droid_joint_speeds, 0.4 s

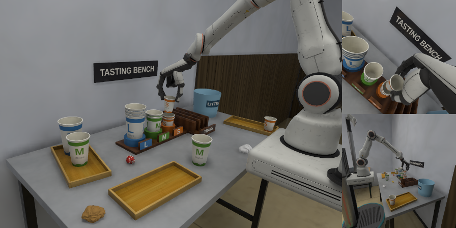R joints 8 19 109 28 23 -53, 681 -23 989, 0 0 -100, 98 18 0, 53, tips 21 25 177, 34 99 178, 9 99 178, -14 58 92, -30 55 83. Torso joints 559. Base. Camera -40 828 1271, 61 -73 -31, -75 -65 7

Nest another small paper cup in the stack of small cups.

[0.00, 0.13, -0.10, -0.23, 0.09, 0.18, 0.64, 0.000, 0.000, 0.000, 0.000, 0.000, 0.000, 0.000, 0.000, 0.000, 0.000, 0.000, 0.000, 0.000, 0.000, 0.000, 0.000, 0.000, 0.000, 0.000]
